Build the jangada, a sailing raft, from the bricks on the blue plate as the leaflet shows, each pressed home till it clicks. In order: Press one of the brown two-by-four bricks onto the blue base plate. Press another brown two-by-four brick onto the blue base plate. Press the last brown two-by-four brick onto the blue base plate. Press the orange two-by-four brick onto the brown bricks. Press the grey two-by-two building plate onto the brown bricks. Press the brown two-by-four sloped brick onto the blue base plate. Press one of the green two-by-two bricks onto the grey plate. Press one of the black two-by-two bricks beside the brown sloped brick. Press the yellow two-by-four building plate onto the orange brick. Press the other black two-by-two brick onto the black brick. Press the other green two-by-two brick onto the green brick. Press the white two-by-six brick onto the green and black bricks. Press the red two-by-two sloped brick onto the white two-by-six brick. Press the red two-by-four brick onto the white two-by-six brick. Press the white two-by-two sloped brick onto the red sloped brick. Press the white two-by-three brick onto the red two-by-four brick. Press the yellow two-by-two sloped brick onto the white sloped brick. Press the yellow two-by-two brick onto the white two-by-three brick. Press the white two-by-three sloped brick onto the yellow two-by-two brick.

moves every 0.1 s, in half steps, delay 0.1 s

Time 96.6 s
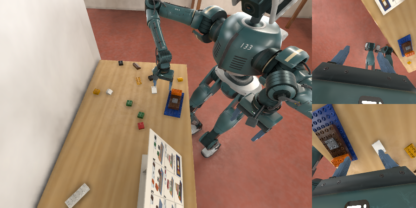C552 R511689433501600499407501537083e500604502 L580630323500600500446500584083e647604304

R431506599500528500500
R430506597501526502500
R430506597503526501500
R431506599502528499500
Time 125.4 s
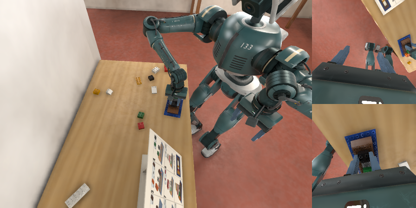C552 R531694400501600501403501523030e497612461 L580630323500600500446500584083e647604304

R498518501
R498516501
R498518501
R500516500501500504500e501502491
R500510500e502498493
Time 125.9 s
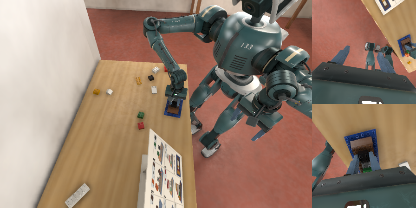C552 R531695400501600501403501523030e497612460 L580630323500600500446500584083e647604304

R498504501500500500500e500496500
hold
hold
R500502500
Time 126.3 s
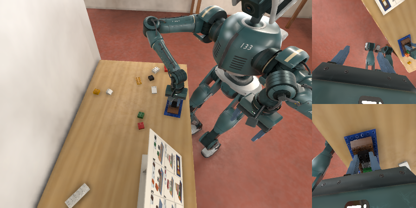C552 R531695400500600501403500522030e497612460 L580630323500600500446500584083e647605304

hold
R500502500500500500540
R500502500500500500540
R500502500500500500540
R500500500500500500540
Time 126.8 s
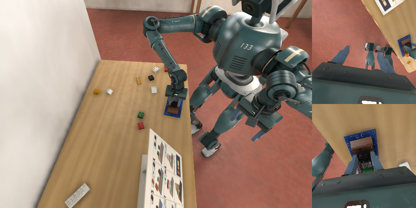C552 R531695400501600501403500522042e497612460 L580630323500600500446500584083e647605304

R500500500500500500532
hold
hold
hold
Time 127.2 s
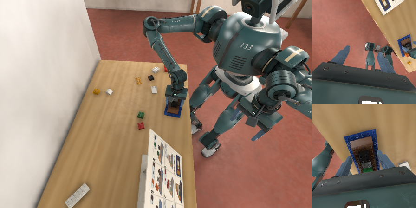C552 R531695400501600501403500522083e497612460 L580630323500600500446500584083e647605304

R498498501
R498486501
R499472503
R489466512500506500500
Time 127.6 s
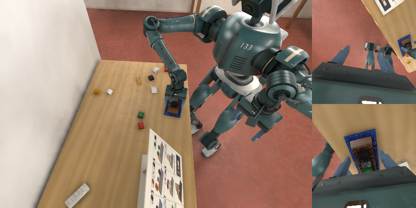C552 R531694400501600502403500523083e497611461 L580630323500600500446500584083e647605304

R475468526500514500500
R449480548500528500500
R430494567500538500500
R419504582498544501500e502496608
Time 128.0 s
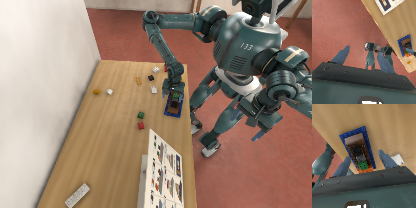C552 R525688406500600501406500534083e496608470 L580630323500600500446500584083e647605304

R412508586498548501500e510496611
R410508587500550500500
R410508587500548500500
R410510589500548500500
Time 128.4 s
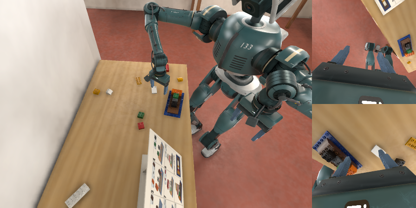C552 R506689424501600500423500564083e498608494 L580630323500600500446500584083e647604304

R412510586500548500500
R415510583501546502500
R420510579501544502500e526500550
R430510567500538500500
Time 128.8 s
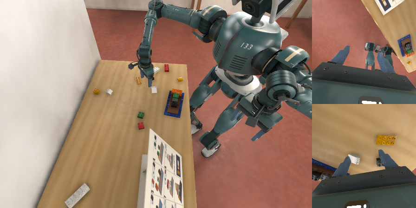C552 R485691446500600500455500589083e506610514 L580630323500600500446500584083e647604304

R446510551500528500500
R470514530501516502500
R488514513501508502500
R496510501
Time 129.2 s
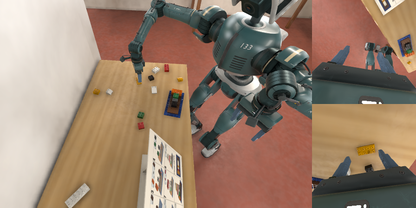C552 R476694455500600500472500596083e507611517 L580630323500600500446500584083e647605304

R497508499
R500504500
hold
hold
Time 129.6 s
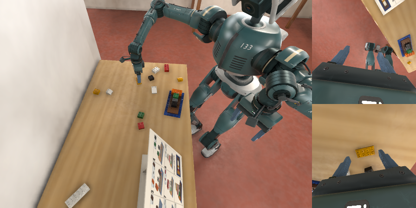C552 R475695456500600500473500596083e507612517 L580630323500600500446500584083e647605304

hold
hold
R501508502
R501518504
R502530506
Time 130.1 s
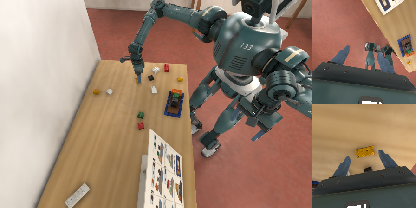C552 R475697456500600500473500596083e507612517 L580630323500600500446500584083e647605304

R501536504500498500500
R501532502
R500520500
R500510500
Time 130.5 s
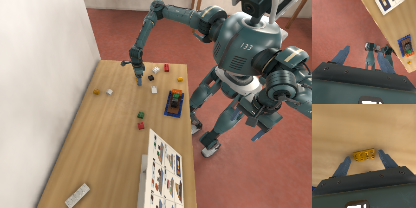C552 R476704457500600500472500596083e506614516 L580630323500600500446500584083e647605304

hold
hold
hold
R500500500500500500460
R500500500500500500460
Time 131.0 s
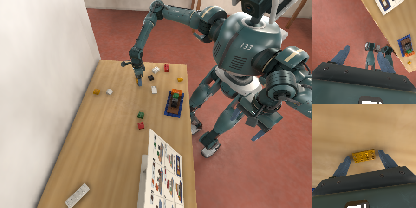C552 R476704457500600500472500596083e506614516 L580630323500600500446500584083e647605304

R500500500500500500460
R500500500500500500460
R500500500500500500460
R500500500500500500490
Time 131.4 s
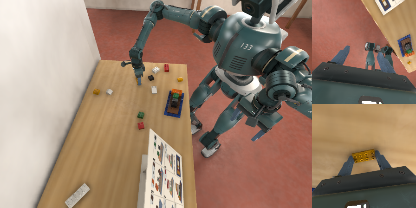C552 R475704457500600500472500596062e506614516 L580630323500600500446500584083e647605304

R500492500500500500490
R500480500500500500490
R506470498500498500500
R516462492500492500500
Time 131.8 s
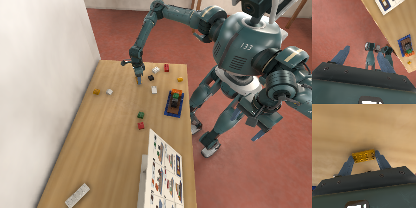C552 R476701457500600500472500596062e507614516 L580630323500600500446500584083e647605304

R538460480500482500500
R565468467500468500500e500488500
R585476457502458499500e495486491
R597480451500452500500e489486481
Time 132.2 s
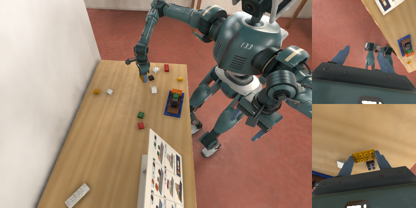C552 R486693451500600500455500589062e508611518 L580630323500600500446500584083e647604304

R600484448500450500500
R602484447502450499500
R604484446501450497500
R604484446499450498500
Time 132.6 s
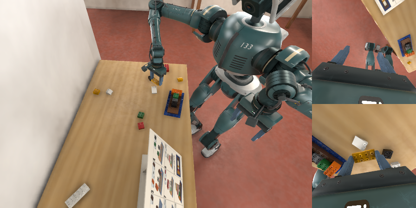C552 R508689439499600501425499566062e504609511 L580630323500600500446500584083e647604304

R598486448500452500500e471486419
R593488450500454500500
R580492457499460498500
R565500467499468498500
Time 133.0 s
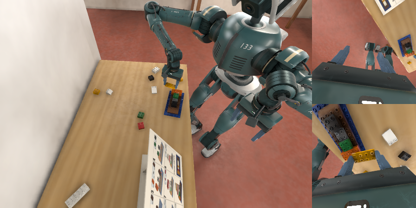C552 R529686428499600500406499535062e498607494 L580630323500600500446500584083e647605304

R543508478500478500500
R519514489
R505514496
R500508500499500498500
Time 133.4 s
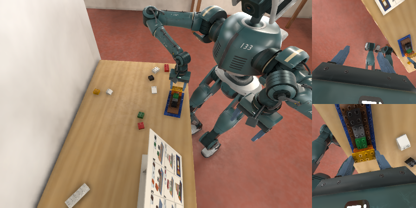C552 R537688424499600500403499523062e496608482 L580630323500600500446500584083e647605304

R500504500
hold
hold
hold
R498506501
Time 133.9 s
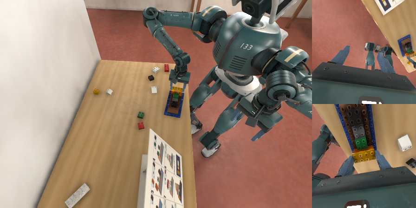C552 R537689424500600500403500523062e496609482 L580630323500600500446500584083e647605304

R498512501502500499500
R500514500
R500510500
hold
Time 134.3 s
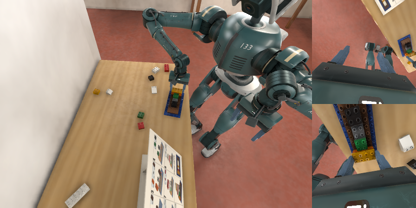C552 R537692424501600501403500522062e496611481 L580630323500600500446500584083e647605304

R500502500
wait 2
R500512500
R500520500498500501500
R500524500499500498500
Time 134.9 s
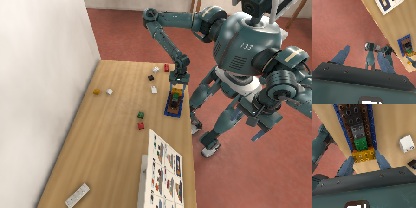C552 R537692424500600500403500522062e496611481 L580630323500600500446500584083e647605304

R500522500
R500522500500500500500
R500520500501500502500
R500512500e499502492
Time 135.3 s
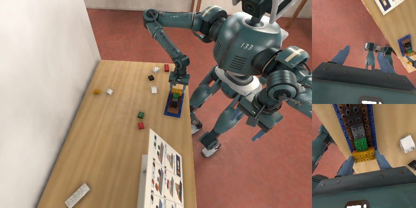C552 R537693424500600500403500522063e496611481 L580630323500600500446500584083e647605304

R500504500500500500500e499496498
R500502500e498494501
hold
hold
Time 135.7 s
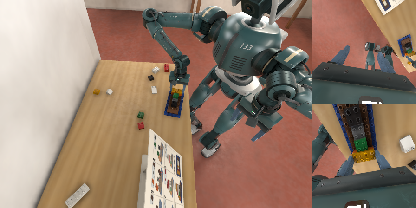C552 R537692424500600500403500522062e496610481 L580630323500600500446500584083e647605304

hold
R500502500499500498510
hold
hold
hold
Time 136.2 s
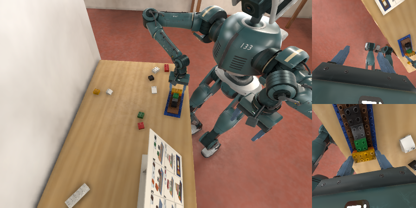C552 R537693424501600500403501522072e496611481 L580630323500600500446500584083e647605304

R500498500
R500490500
R500482500
R500472500
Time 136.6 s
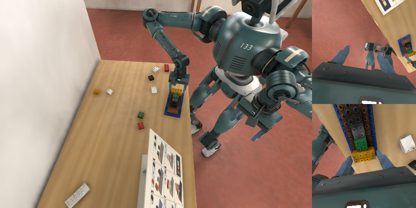C552 R537692424501600500403501522072e496610481 L580630323500600500446500584083e647605304

R500466500
R500474500
R500488500
hold
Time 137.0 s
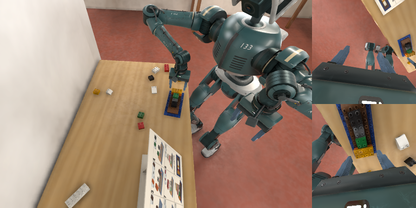C552 R537686424501600500403501522072e496607483 L580630323500600500446500584083e647605304

hold
hold
B501501496
B503505483
B506509466
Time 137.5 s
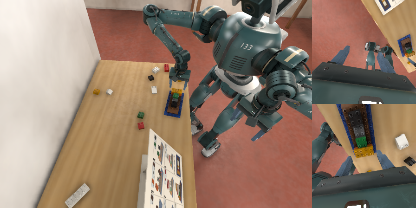C552 R537685424501600500403501523072e497607484 L579630323500600500446500584083e644605302

B509513450
B512516441
R500500500 B513518436
B512517438
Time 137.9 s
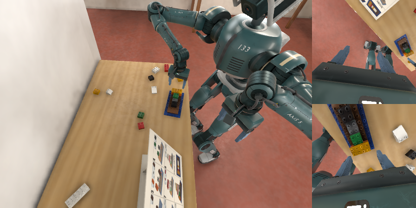C552 R535685429501600499408501538072e506607496 L561630323500600500460500592083e620605291

B510514446
B508511459
B504506476
B501503489
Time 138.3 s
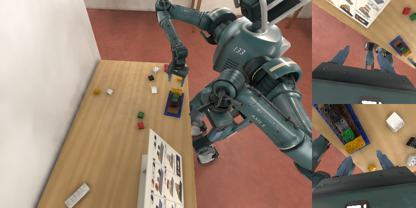C552 R535685434501600499414501551072e514607502 L545630325500600500474500596083e604605286

B501504486
B503509471
B505515453
B506519442
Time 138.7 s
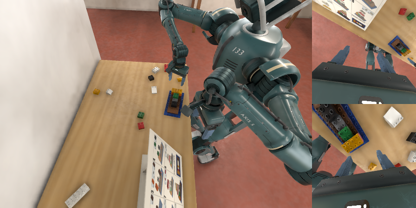C552 R536685436500600499417501556072e519607505 L540630326500600500479500598083e596605284

B506521436
B506520437
B505518444
B504514457
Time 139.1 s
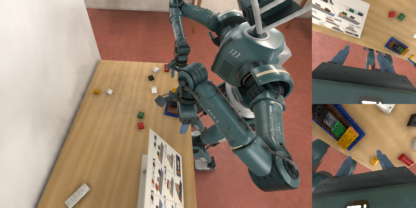C552 R540685441500600499430501572072e539607513 L521630333500600500500500600083e564605280

B502508474
B501503488
B500504487
B499510473
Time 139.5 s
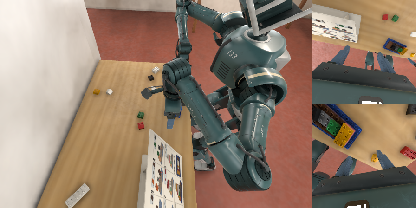C552 R541685443500600499435501576072e544607515 L515630336500600500507500600083e557605281

B499516455
B500520442
B500522437
B500522438
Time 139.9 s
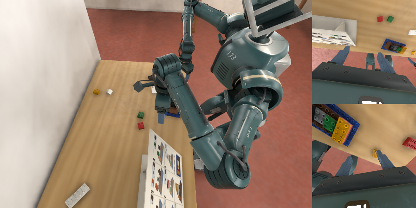C552 R546685445500600499445501584072e557607516 L507630342500600500519500598083e542605282

B499520444
B499515456
B500509473
B500504489
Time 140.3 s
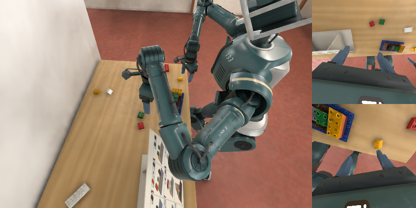C552 R553685446500600499460501592072e576607514 L498630352500600500535500594083e522605287

B499504488
B497508473
B495514455
B493518442
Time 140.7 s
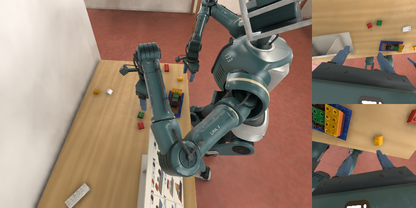C552 R556685447500600499465501594072e583607513 L495630356500600500540500591083e516605289

B493520436
B493520437
B494518443
B495514454
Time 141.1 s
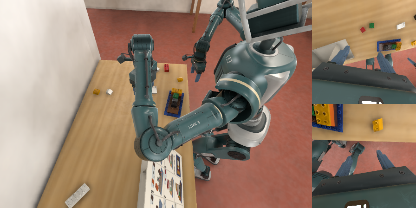C552 R568685447500600499485501599072e610607505 L490630370500600500558500581083e494605302

B497509470
B499504488
hold
hold
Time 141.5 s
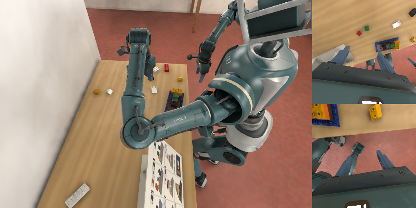C552 R572685446500600499493501600072e617607502 L488630375500600500564500577083e489605306

hold
hold
hold
R486502503500498500479
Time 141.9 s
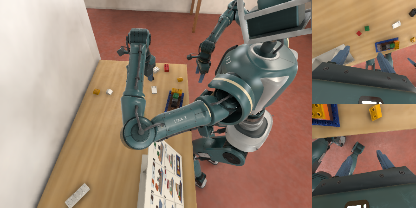C552 R572685446500600499492501600072e616607502 L488630375500600500564500577083e490605305

R468502507500496500500
R443504512500492500500
R416508515500488500500
R395510520500484500500
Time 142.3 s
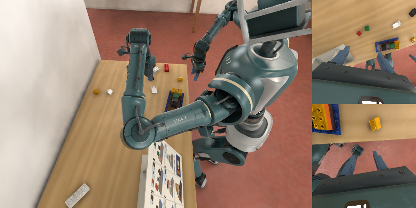C552 R563686448500600499488501599051e612607501 L488630375500600500564500577083e490605305

R383508522500482500500e429504472
R379508524500482500500e427504467
R377510524501482502500
R377510524501482502500
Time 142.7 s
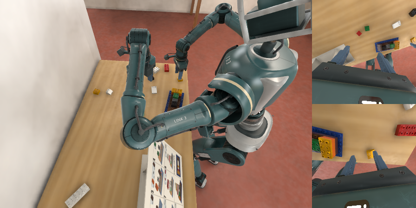C552 R537689453501600499475501597051e597608496 L488630375500600500564500577083e490605305

R377508524501482502500
R379510524501482502500
R385512524503482501500e427522430
R401512520503486501500
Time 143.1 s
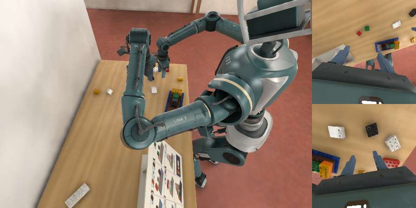C552 R511691458501600499462501593051e581615485 L488630375500600500564500577083e490605305

R421510515501488502500
R453516510501492502500
R480518505503494503500
R495512504
